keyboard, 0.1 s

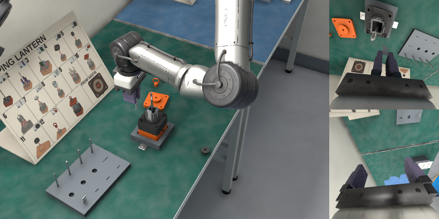R -446 687 726, 0 100 0, 88 0 -47, 94. L -105 878 952, 0 100 0, -42 -1 -91, 13. Base. Camera 1046, -1 70 71, 100 1 0

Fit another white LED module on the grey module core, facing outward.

L> d6 f4 w4 x13
